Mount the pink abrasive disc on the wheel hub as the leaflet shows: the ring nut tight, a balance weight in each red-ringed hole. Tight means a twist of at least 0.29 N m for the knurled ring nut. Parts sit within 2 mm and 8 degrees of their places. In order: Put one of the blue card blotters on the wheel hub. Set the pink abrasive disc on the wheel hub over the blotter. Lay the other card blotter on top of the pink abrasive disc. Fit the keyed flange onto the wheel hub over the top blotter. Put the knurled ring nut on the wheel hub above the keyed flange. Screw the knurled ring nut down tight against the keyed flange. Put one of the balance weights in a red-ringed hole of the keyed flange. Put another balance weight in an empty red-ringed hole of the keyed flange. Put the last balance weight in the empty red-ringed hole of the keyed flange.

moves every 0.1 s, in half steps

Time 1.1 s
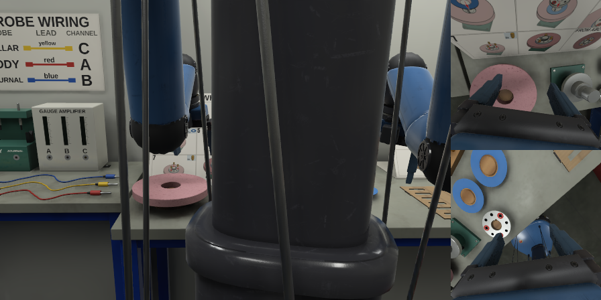C515 R589566442498599511585507447094e576532362 L479566488512598515596492474094e471530403

hold
R500494500 L500494500
R500482500e500482500 L500482500e500482500
R500470500e500468498 L500470500e500468500
R500472500e500468498 L500470500e500468498
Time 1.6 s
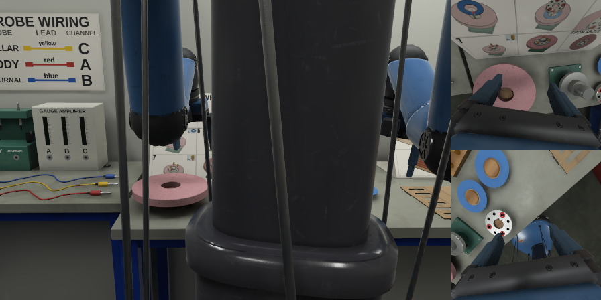C515 R589561443498599511585507447094e576529362 L479561488512598515596492474094e471527403

R500484498e500482498 L500484498e500482498
hold
hold
hold
B502496506
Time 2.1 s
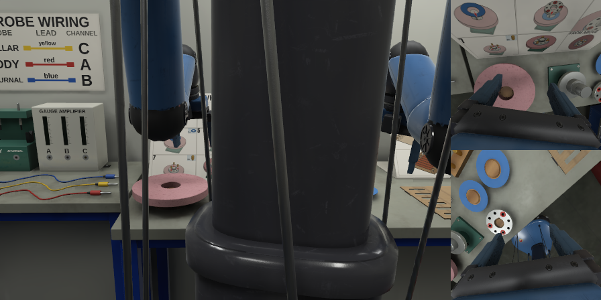C515 R589560442498599511585507447094e576527361 L479560488512598515596492475094e471525403

B506486519
B511473534
B516462548
B520455559
B523450566
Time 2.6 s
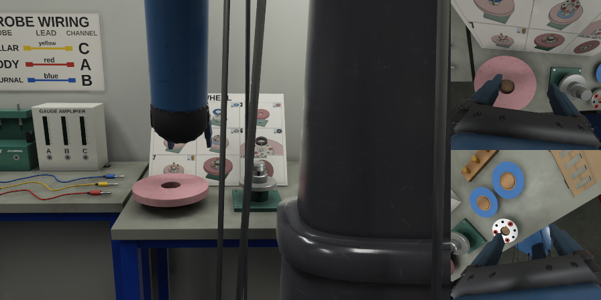C515 R593560457496599511592507462094e591527373 L476560484509598517599492491094e481525399

B524449567
B523451565
B520457558
B515465547
B510476533
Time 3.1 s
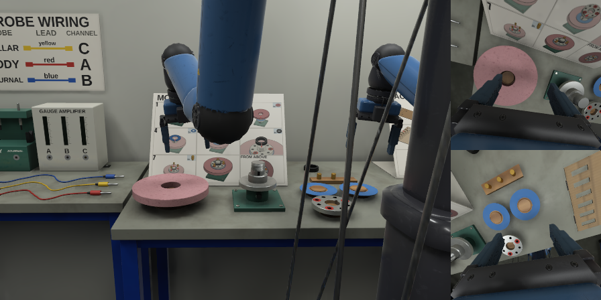C515 R594560479494599509598508483094e611527397 L474560480505598518599492512094e498525397

B505489517
hold
hold
hold
hold
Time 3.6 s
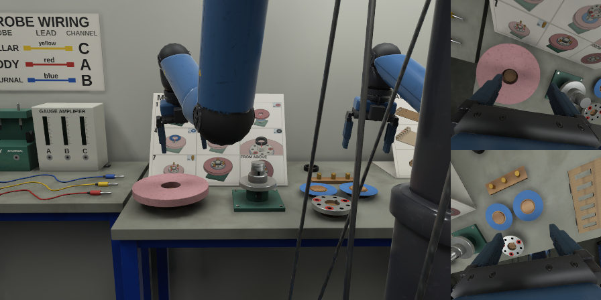C515 R592560479494599509599507485094e612527400 L472560478506598519599492514094e499525397

hold
R510506506499510502500 L505498503502530505500
R512510507497522501495 L502500501503562511500
R514512508496530502500 L498500499505584516500
R514514508496534502492 L497500498505596519500
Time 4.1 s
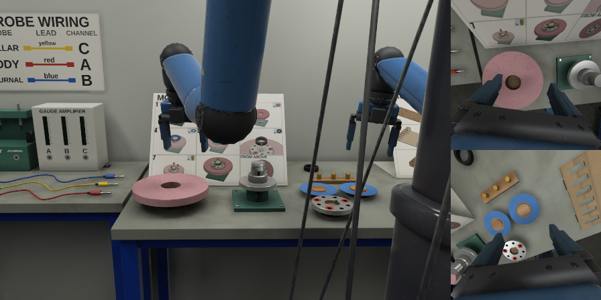C515 R595562481494599508595508471093e612527401 L474560479505598518597500474094e499525397

R516514509495534502500 L498500499505602519500
R517516510495534502500 L500500500505604519500
R516516512496536500500 L502498501505602519500
R517514510496536500495 L503498499505602519500
R516512509497534501500 L501500498505604519500
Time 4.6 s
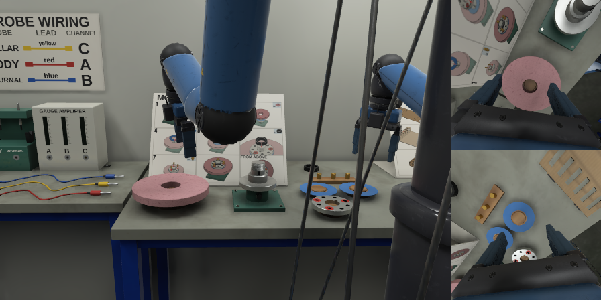C515 R600567484495600505578507438081e612526403 L473560479505598518522517404094e499525397

R514514508497534501497 L498500499505602519500
R512512507497536501500 L498500499506602517500
R512512507496536500497 L500500500506604517500
R512512507496534500500 L500500500507602520500
R514512508496534500497 L500498500507602520500
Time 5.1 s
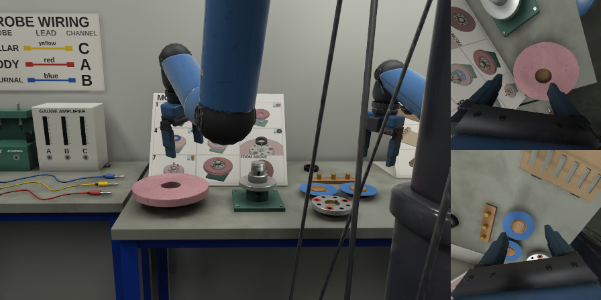C515 R603570486496600503553505415072e612526406 L473560479505598519431517430094e499525397

R512512507497536501500 L500498500505604519500
R510514506497536501497 L500500500505600519500
R514518508496534500500 L500500500505584516500
R519522511496534500500 L505498498504566514500
R519528511496536500500 L530492503502540508500
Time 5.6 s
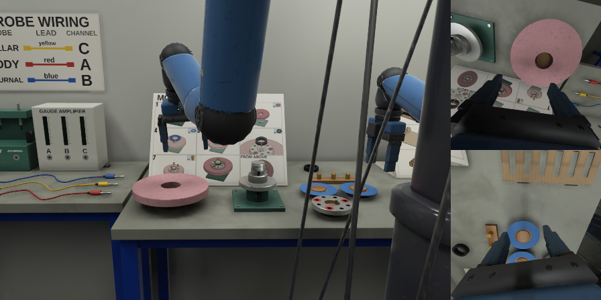C515 R607576488497600501522501402069e612526408 L474560479505598519400505500094e500525397

R516532512498534499496 L559488506500518504500
R512528507498528499500 L574490507498512503500
R506518501498520499500 L579494506498518503495
R502508501500510500500 L577496507498526503500
R498502499500504500500 L570498505498532503493
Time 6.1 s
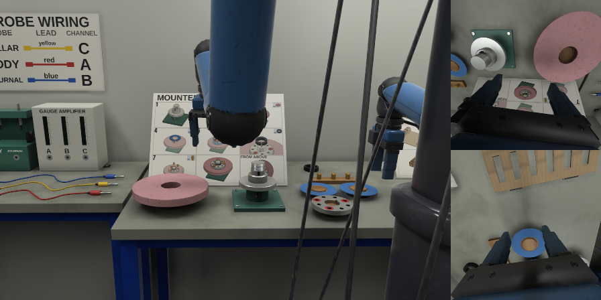C515 R610581490497600500502500400065e612526410 L493558480505599517401502517094e504525396

R498498499 L569498507497534505500
L576498508497536505500
L585498509497536505497
L590500507497536505495
L596500509498536503500
